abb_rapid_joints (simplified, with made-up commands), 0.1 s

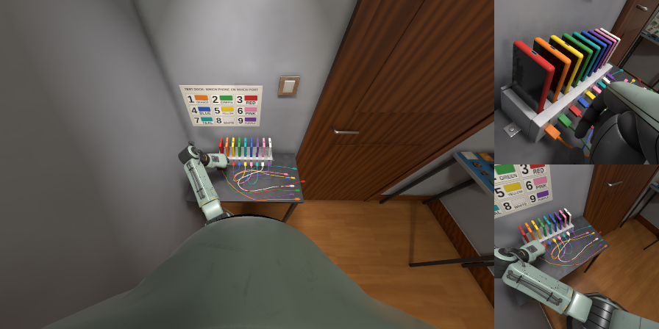R joints -30 23 82 -37 -99 99, 644 177 854, 20 11 -97, 30 -95 -5, 6, tips 20 39 129, 24 73 131, 8 54 82, -13 49 74. Torso joints 674. Base. Camera 103 2 1644, 58 1 -82, 2 -100 0
MoveAbsJ [-29.7,22.8,81.9,-36.6,-98.6,99.0], v10, fine, tool0;
g_MoveTo 5.6;
Set_thumb [20.4,38.7,129.3];
Set_index [24.3,73.0,130.9];
Set_middle [8.2,53.7,82.3];
Set_ring [-13.4,49.1,73.9];
Set_torso [674.3];
Set_base [0.0,0.0,0.0];

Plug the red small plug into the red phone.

MoveAbsJ [-27.2,17.4,91.1,-35.6,-96.3,88.0], v400, fine, tool0;
g_MoveTo 6.0;
Set_thumb [21.5,38.2,128.5];
Set_index [23.5,73.8,130.1];
Set_middle [8.2,52.7,88.3];
Set_ring [-13.4,48.1,78.9];
Set_base [0.2,0.0,0.0];
